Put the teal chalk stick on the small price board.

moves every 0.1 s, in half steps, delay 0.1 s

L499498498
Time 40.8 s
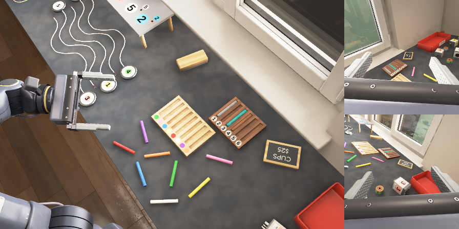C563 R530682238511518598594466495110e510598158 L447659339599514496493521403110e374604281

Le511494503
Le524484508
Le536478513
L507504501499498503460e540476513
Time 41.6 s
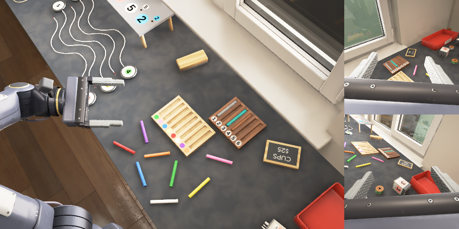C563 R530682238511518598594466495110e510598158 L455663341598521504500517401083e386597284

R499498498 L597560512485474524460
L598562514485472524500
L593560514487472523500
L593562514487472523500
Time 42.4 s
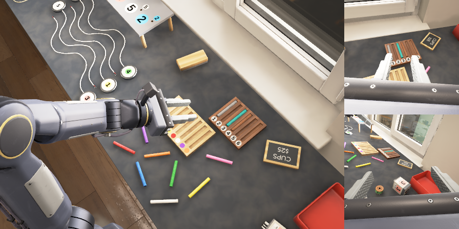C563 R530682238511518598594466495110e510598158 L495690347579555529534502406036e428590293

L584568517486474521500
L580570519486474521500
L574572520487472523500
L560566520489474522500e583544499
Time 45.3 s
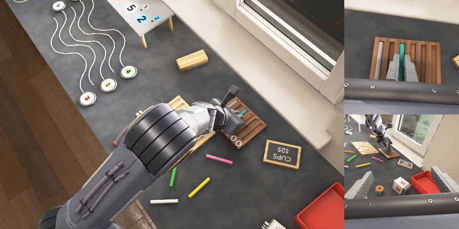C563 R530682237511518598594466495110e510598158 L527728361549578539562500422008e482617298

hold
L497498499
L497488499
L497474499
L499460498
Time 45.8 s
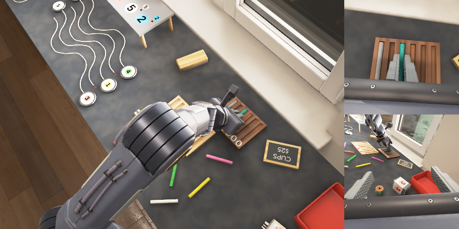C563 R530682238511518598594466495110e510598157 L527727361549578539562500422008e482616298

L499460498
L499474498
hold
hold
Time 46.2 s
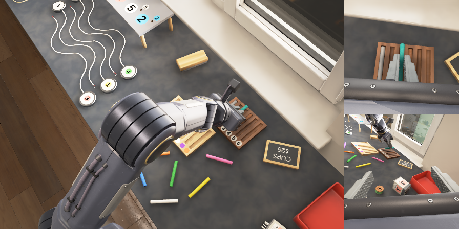C563 R530682237511518598594466495110e510598157 L527721360549578539562500422008e475611300

hold
L498498501
L501496497500504500500
L511488487500512500500
L525478474500522500500
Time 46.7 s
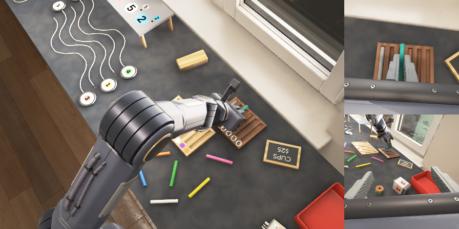C563 R530682237511518598594466495110e510598157 L528721360549578538561500421008e474610300

L537472463500530500500
L545476452500534500500
L554482444499536498500
L560488437499536498500
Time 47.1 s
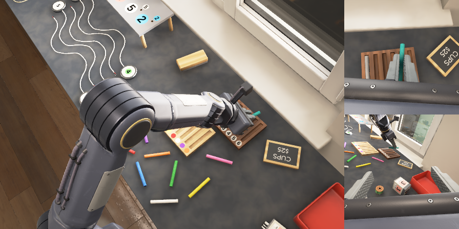C563 R530682238511518598594466495110e510598157 L536716352556578526542500409008e467608305

L558496438500536500500
L561502436502536499500
L558512438501536497500
L553522443499536498500
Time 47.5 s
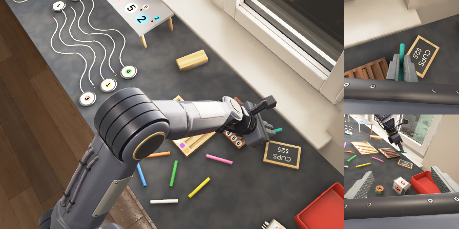C563 R530682237511518598594466495110e510598157 L549716339562578511518500402008e472609301

L543536453499534498500
L533544460499536498500
L518544475499536498500
L506534486502530499500
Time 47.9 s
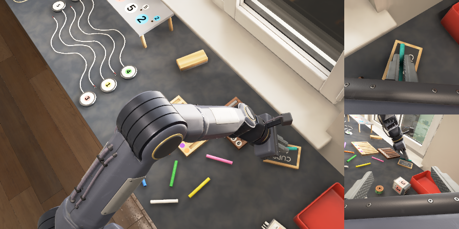C563 R530682237511518598594466495110e510598157 L558724330563578495492499400008e478617304

L501524493502518499500
L499512498499508498500
L498504501
L498500501500500500500
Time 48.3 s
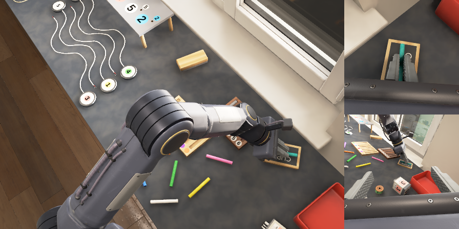C563 R530682237511518598594466495110e510598157 L558728328562577487480500402008e481622307

hold
hold
L497500499500500500532
hold
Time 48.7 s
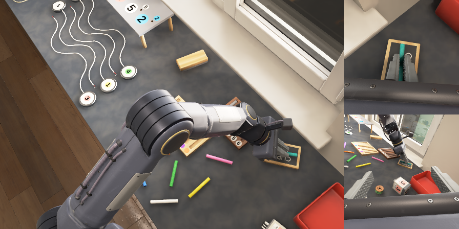C563 R530682237511518598594466495110e510598157 L558728329562577487480500402008e481622307

hold
hold
hold
hold
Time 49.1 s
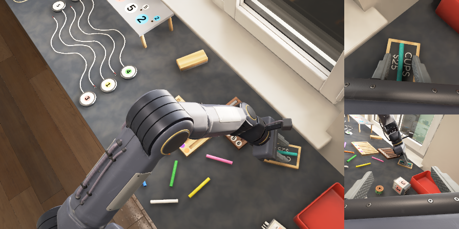C563 R530682237511518598594466495110e510598157 L558728329562577487480500402040e481622307

L499494498
L496480500
L489460501
L478442505
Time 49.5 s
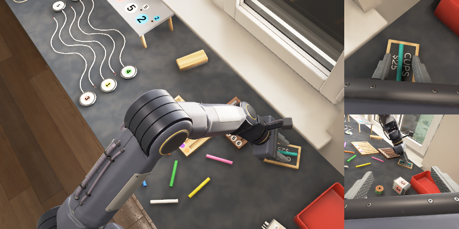C563 R530682238511518598594466495110e510598157 L558726329562577487480500402040e480621307

L467432506
L456430507
L452434507
L456446507
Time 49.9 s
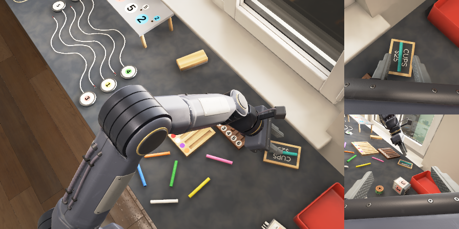C563 R530682237511518598594466496110e510598157 L550712330562577488480500402040e473612304

L467462506e476476485
L483480502
hold
hold
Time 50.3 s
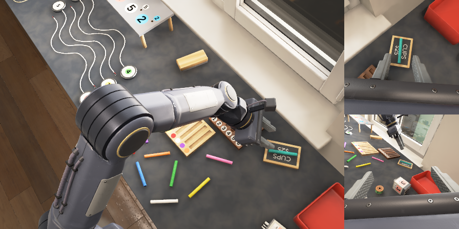C563 R530682237511518598594466495110e510598157 L545706331562577487480500402040e467606301

hold
hold
hold
L497498499
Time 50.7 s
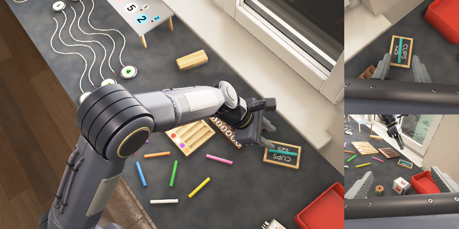C563 R530682237511518598594466495110e510598157 L545706331562577487480500402040e467606301

hold
hold
hold
hold
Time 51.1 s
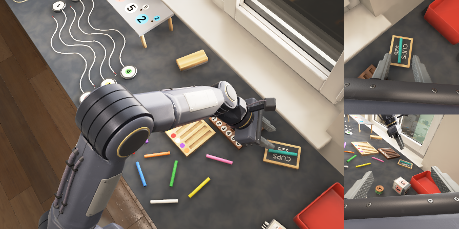C563 R530682237511518598594466495110e510598157 L545706331562577487480500402040e466605301

done
